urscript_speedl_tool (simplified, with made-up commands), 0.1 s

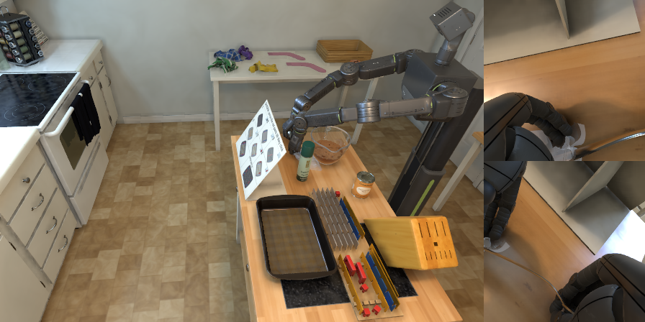R 296 963 1358, 25 97 2, -93 25 -26, 0, tips 14 39 102, 19 47 104, 5 44 104, -8 37 47, -18 35 43. L 317 954 1257, 45 78 44, 62 -63 47, 45, tips 13 -11 104, 20 -68 105, 6 -68 105, -8 -34 56, -18 -33 50. Base. Camera 1894, 2 64 77, 100 -3 0

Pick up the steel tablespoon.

right: speedl(in_tool([-0.068, -0.001, -0.003, -0.03, -0.02, -0.01]), a=5)
right: rq_move(255)
right: set_thumb([0.000, 0.000, 0.000])
right: set_index([0.000, 0.000, 0.000])
right: set_middle([0.000, 0.000, 0.000])
right: set_ring([0.000, 0.000, 0.000])
right: set_little([0.000, 0.000, 0.000])
left: speedl(in_tool([0.000, 0.000, 0.000, 0.00, 0.00, 0.00]), a=5)
left: rq_move(80)
left: set_thumb([0.000, 0.000, 0.000])
left: set_index([0.000, 0.000, 0.000])
left: set_middle([0.000, 0.000, 0.000])
left: set_ring([0.000, 0.000, 0.000])
left: set_little([0.000, 0.000, 0.000])
set_base([0.000, 0.000, 0.00])
